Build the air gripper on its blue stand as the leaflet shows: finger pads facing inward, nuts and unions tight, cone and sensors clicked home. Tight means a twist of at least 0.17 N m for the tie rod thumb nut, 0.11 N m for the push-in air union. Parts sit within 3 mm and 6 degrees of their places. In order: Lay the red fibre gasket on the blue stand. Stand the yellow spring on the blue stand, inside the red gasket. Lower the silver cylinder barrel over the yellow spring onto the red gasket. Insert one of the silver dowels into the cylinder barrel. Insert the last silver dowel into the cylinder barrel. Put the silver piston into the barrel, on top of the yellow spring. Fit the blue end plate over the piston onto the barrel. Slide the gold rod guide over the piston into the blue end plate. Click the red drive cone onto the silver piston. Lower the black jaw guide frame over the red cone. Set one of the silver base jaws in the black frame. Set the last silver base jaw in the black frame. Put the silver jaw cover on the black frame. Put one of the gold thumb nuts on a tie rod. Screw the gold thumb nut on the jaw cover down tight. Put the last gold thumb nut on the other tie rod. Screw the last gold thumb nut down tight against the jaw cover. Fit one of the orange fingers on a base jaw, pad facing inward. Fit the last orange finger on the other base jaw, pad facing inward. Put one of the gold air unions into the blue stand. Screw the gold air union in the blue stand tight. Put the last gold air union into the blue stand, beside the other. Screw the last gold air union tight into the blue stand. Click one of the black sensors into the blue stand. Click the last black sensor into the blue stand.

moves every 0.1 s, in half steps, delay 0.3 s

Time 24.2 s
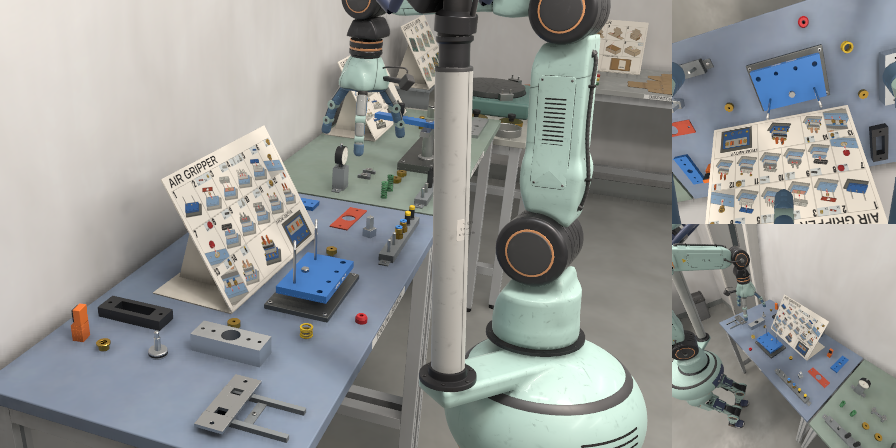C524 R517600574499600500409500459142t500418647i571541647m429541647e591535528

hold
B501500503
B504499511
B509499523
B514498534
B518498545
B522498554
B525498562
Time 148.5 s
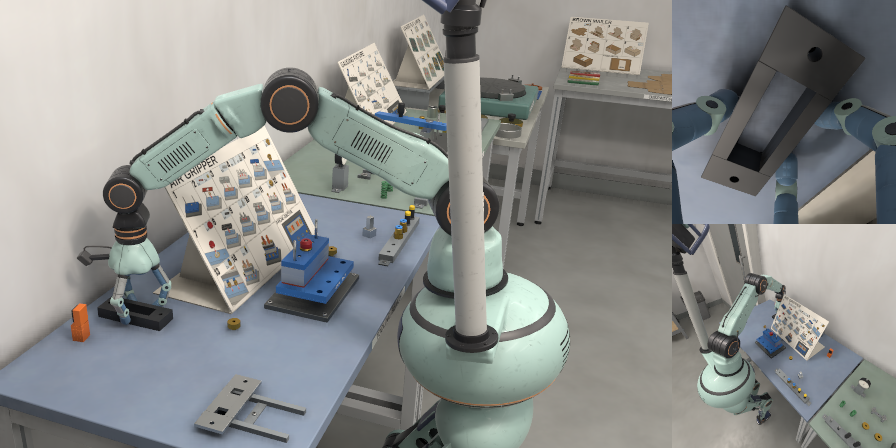C524 R409687558500600499534500594052t500456646i522517645m476517645e484583564

Ri495485496m503487497
R500498500
R500490500i496484496m503487498
R502480500
R510466495i497484496m502487497
R518456493
R524462492i498484496m501487497
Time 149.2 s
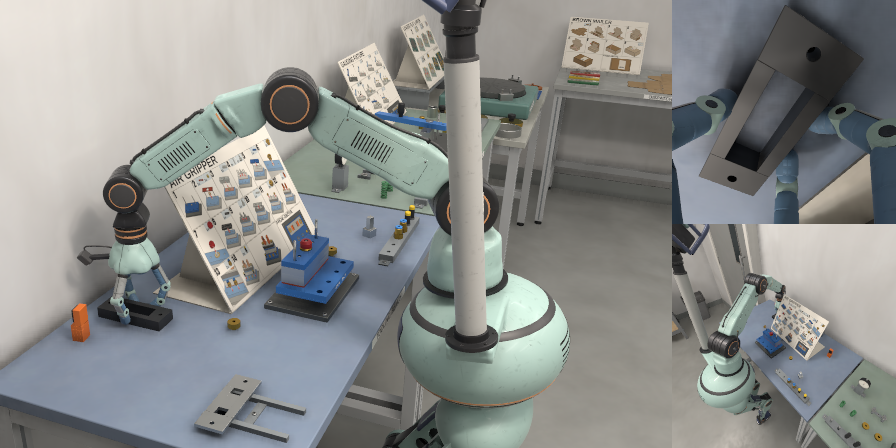C524 R409687558500600499534500594048t500455647i519516644m478516644e484582564

R528474492500498500500
R544474491500488500500i489491494m511492495
R563464490500474500500
R581452489500462500500
R589446488500456498500i492488495m506490496
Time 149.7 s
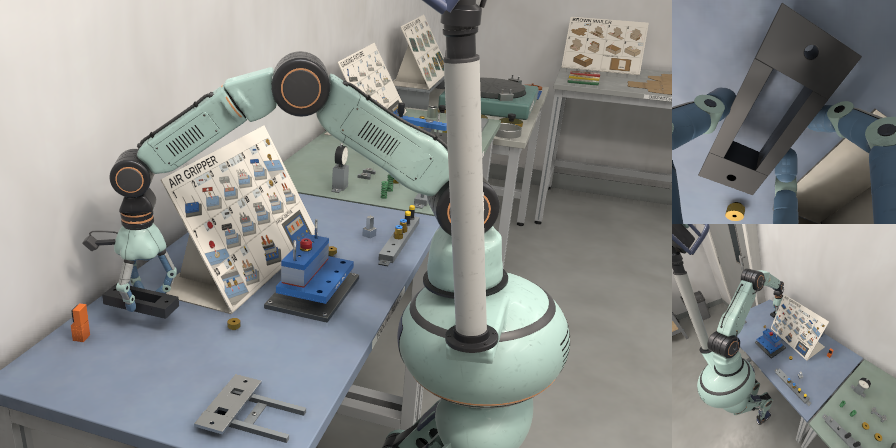C524 R414678556500600500533500594048t500454647i520514645m478515645e489574564

R586446490500456498500
R572454493500460498500
R554464494500470498500i494487495m505488496
R542474497500476498500
R552468499500470498500
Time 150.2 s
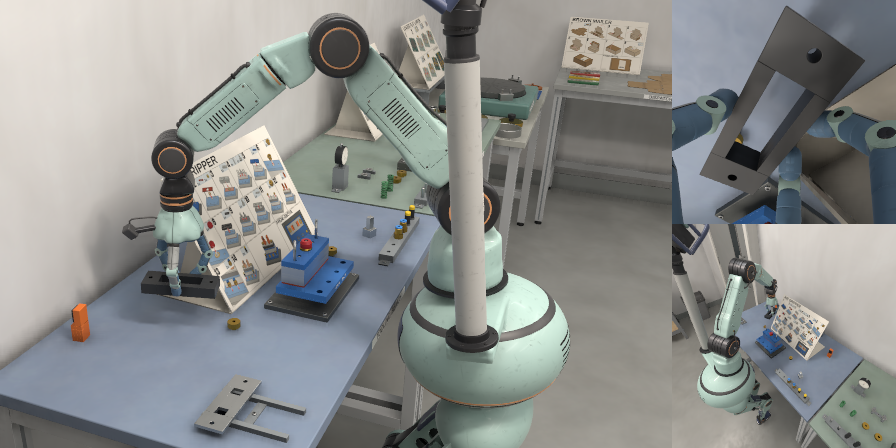C524 R435667553499600500500500600045t500456647i516516644m482516644e506556564

R570458501500460498500i495486496m504488496
R587450510500450498500
R592448524500444498500
R591452540498442498500
R584460553498444498500
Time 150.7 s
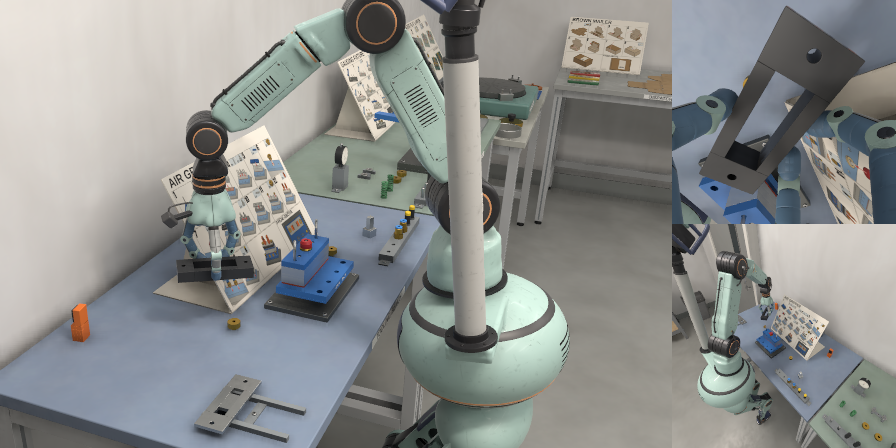C524 R450657553500600501469499595045t500456647i516516643m482516644e521546565

R566470558500454498500i496485495
R550480555502466498500
R533488544502476498500
R525492540500480498500i496486496m502488497
R532494556500474498500
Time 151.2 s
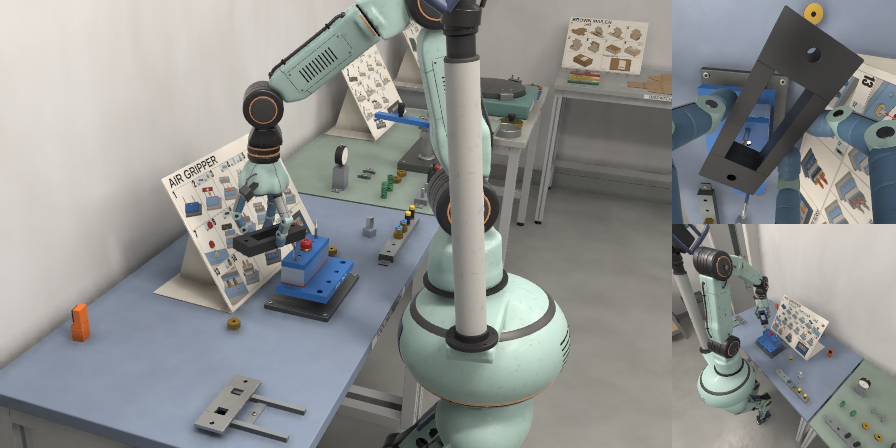C524 R473646564499600500427499568045t500455647i517516644m482515644e546537569

R543496573500466498500
R543504571502466500500
R536514556502472500500
R520518533502484498500i497485496m502488497
R507518514
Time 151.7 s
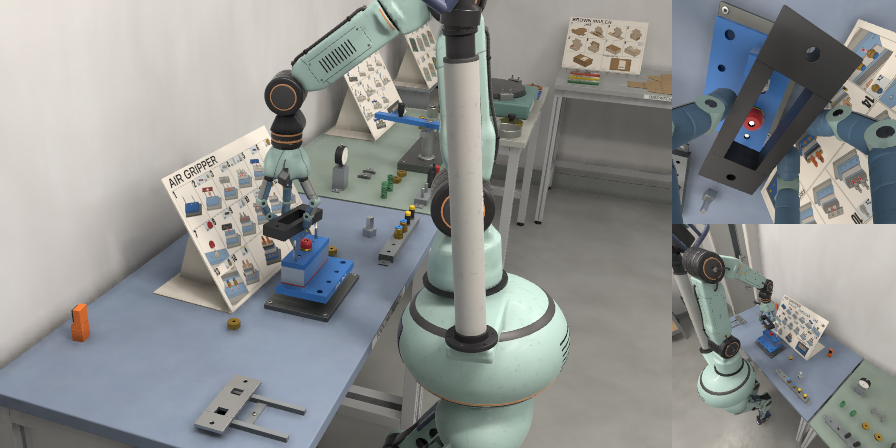C524 R483645579500600500412500547045t500455647i517515644m482515644e555536569

R500512502
R500506500500500500500
hold
Ri498485496m501488497
hold
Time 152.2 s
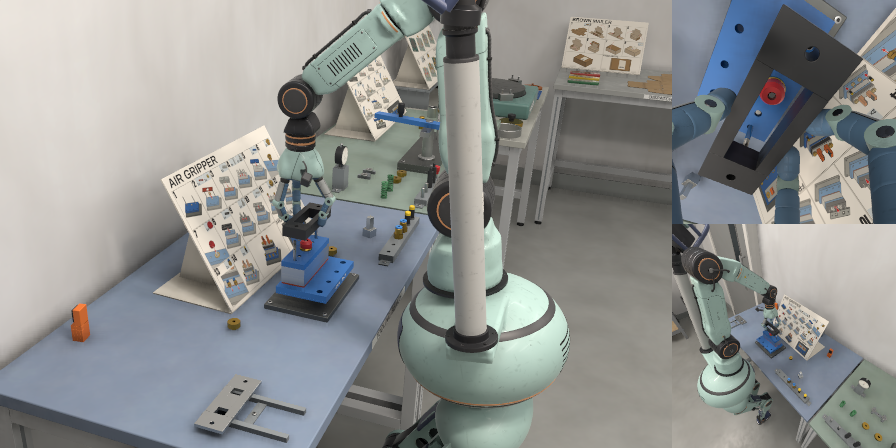C524 R488649587500600501406500535045t500455647i517515644m482515644e556536568

hold
R498500500
R496504502502500498500t500521495i499485497m500488498
R496508502502498496500
R496508502
R498506500
R500504500
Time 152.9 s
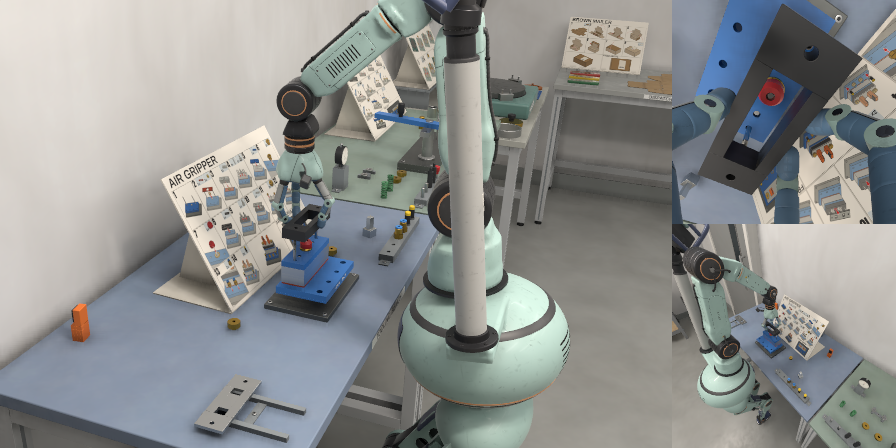C524 R487650587501600502406500535045t500454647i517514644m482514644e554536569

R502504500
Rm499488498
R500500500
hold
hold
